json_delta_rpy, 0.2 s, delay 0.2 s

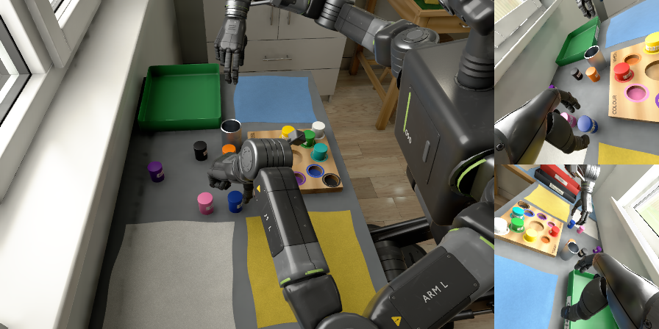R 490 -360 142, 0 0 -100, 26 97 0, 78, tips 15 0 124, 24 93 126, 6 94 126, -10 40 66, -21 39 59. L 493 18 72, 0 0 -100, -65 76 0, 54, tips 15 -12 124, 24 -81 125, 6 -82 125, -10 -40 66, -21 -39 60. Base. Camera 476 502 687, -1 -67 -74, -100 1 0

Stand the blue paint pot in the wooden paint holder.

{"left": {"position": {"x": 0.7, "y": 0.1, "z": -12.5}, "grip": 0.57}}
